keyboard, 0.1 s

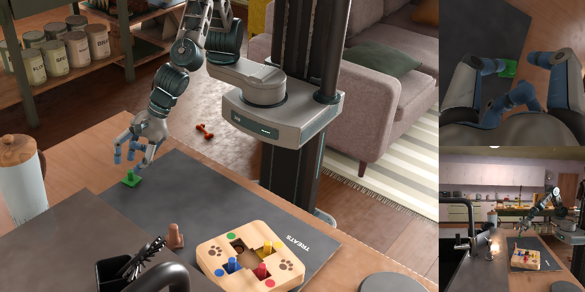R -235 848 1078, -43 88 -20, -42 0 91, 38, tips 0 -29 157, 48 0 158, 0 28 158, 23 0 98. Camera 1712, 0 59 81, 100 0 0

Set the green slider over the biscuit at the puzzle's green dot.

> x1
